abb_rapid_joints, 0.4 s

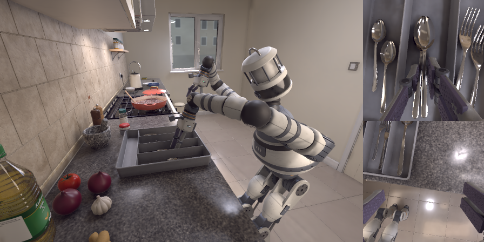R joints 162 63 90 108 -68 -106 -139, 364 -283 1090, 40 6 -91, 15 -99 0, 120. L joints 142 4 74 74 -78 -79 -106, 517 -14 947, 38 4 -92, 10 -99 0, 15. Torso joints 388. Camera 621 655 1340, -18 -91 -37, -98 20 -2
T_ROB_R: MoveAbsJ [161.5,62.9,89.7,108.1,-67.8,-106.1,-138.6], vmax, fine, tool0;
T_ROB_R: g_MoveTo 120.0;
T_ROB_L: MoveAbsJ [141.6,3.5,73.7,74.2,-78.3,-79.5,-106.3], vmax, fine, tool0;
T_ROB_L: g_MoveTo 15.2;
Set_torso [388.5];

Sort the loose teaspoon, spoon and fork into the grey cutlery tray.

T_ROB_R: MoveAbsJ [161.4,62.9,89.6,108.2,-67.8,-106.0,-138.5], vmax, fine, tool0;
T_ROB_L: MoveAbsJ [147.8,4.3,76.7,72.5,-73.5,-85.2,-109.0], vmax, fine, tool0;
T_ROB_L: g_MoveTo 31.2;
